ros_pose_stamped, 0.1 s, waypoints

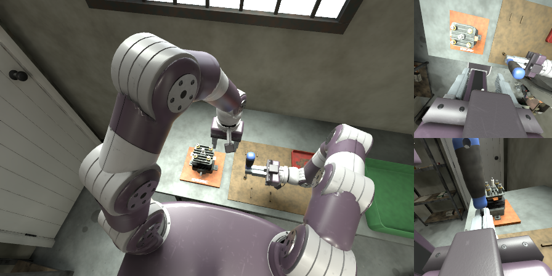R 372 -85 970, 0 99 -13, 100 0 1, 6. L 368 25 1135, 0 -1 -100, 1 -100 1, 60. Base. Camera 12 14 1718, 54 11 -84, 21 -98 0
right_pose: {position: {x: 0.3724, y: -0.0853, z: 0.9696}, orientation: {x: -0.530, y: -0.532, z: -0.468, w: 0.465}}
right_gripper: {position: 0.0061}
left_pose: {position: {x: 0.3682, y: 0.0249, z: 1.1350}, orientation: {x: 1.000, y: 0.003, z: 0.000, w: 0.005}}
left_gripper: {position: 0.0598}
base: {forward: 0.0000, left: 0.0000, turn_left: 0.000}

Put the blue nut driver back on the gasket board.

right_pose: {position: {x: 0.3612, y: -0.1091, z: 0.9491}, orientation: {x: -0.608, y: -0.608, z: -0.363, w: 0.359}}
right_gripper: {position: 0.0001}
left_pose: {position: {x: 0.3494, y: 0.1233, z: 1.1246}, orientation: {x: 1.000, y: -0.001, z: 0.000, w: 0.002}}
base: {forward: 0.0004, left: -0.0004, turn_left: 0.000}
